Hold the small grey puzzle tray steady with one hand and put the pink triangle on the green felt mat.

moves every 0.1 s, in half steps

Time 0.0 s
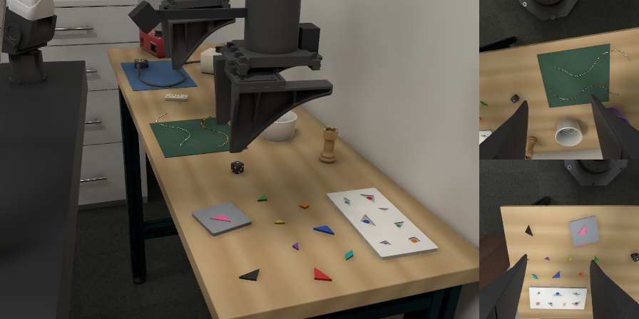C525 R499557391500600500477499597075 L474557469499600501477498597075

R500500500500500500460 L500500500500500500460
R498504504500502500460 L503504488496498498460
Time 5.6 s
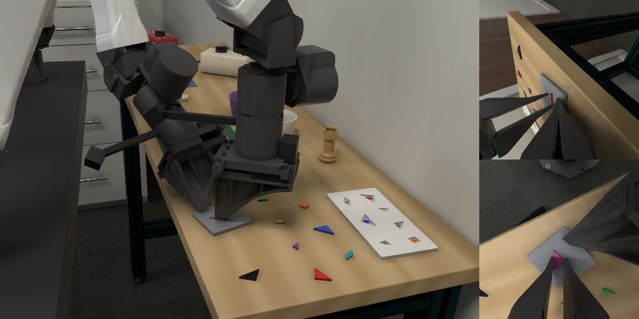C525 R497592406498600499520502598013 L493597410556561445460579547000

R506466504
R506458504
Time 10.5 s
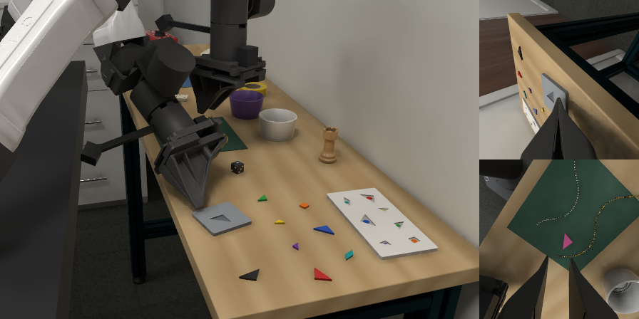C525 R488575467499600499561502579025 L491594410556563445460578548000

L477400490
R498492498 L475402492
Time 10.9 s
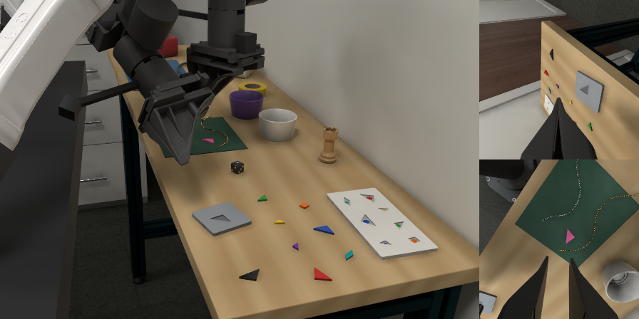C525 R487572466499600499561501579025 L487576408557560444462579547000

hold
L496500504
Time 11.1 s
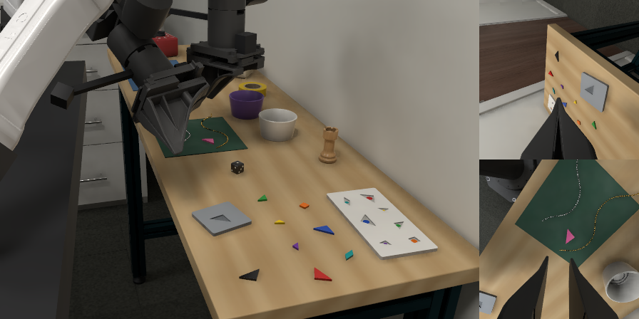C525 R487572466499600499561502579025 L486574408556561444461579547000

hold
R500494500500500500525 L496500500500500500540
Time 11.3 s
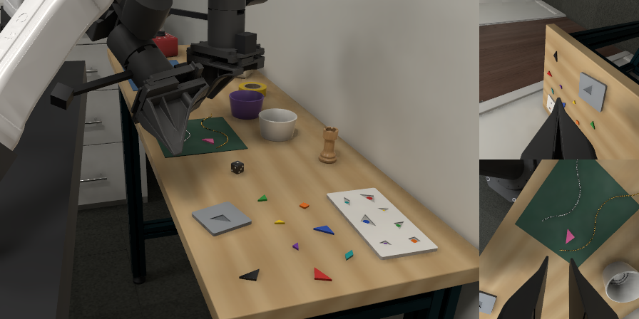C525 R487572466499600499561502579025 L486574409556561444461579547000

L498498500500498500540
L500496502500498500537
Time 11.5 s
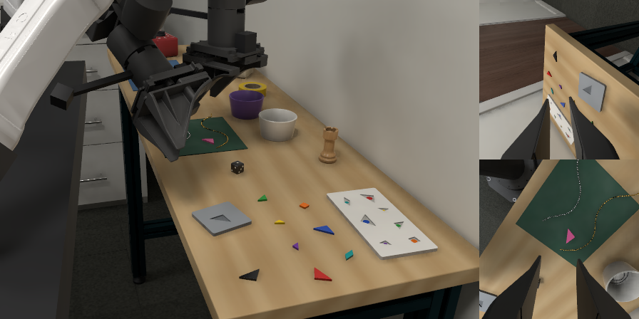C525 R487572466498600499561502579042 L485574408556561444461579547024

hold
L498498500
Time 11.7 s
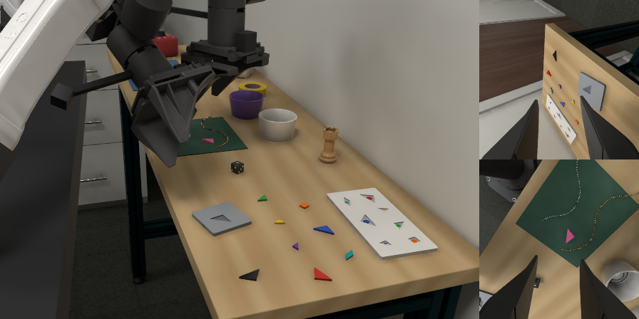C525 R487571466499600499561502579050 L486574409556561444460579547050

hold
hold
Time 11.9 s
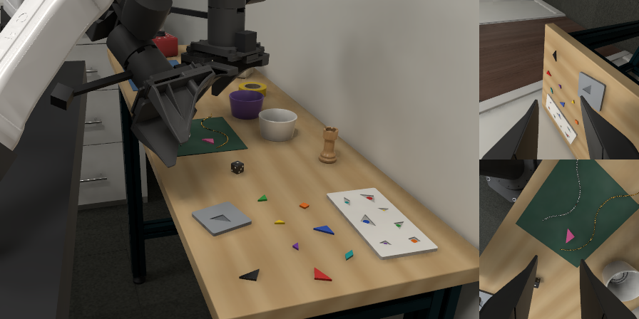C525 R487571466499600499561502579050 L486575409556561444461579547050

hold
hold
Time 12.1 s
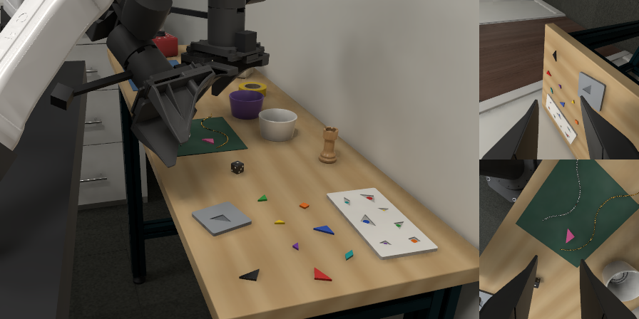C525 R487571466499600499561502579050 L486574409556561444461579547050

hold
hold
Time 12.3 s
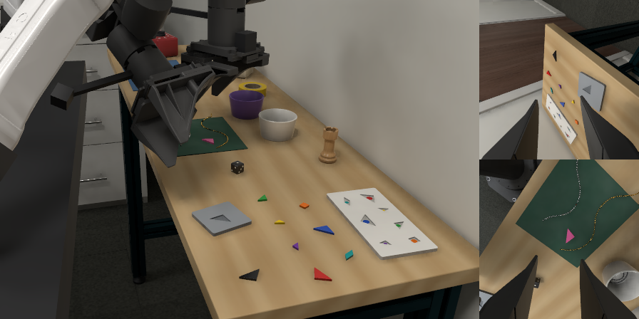C525 R487571466499600499561502579050 L486574409556561444461579547050

done
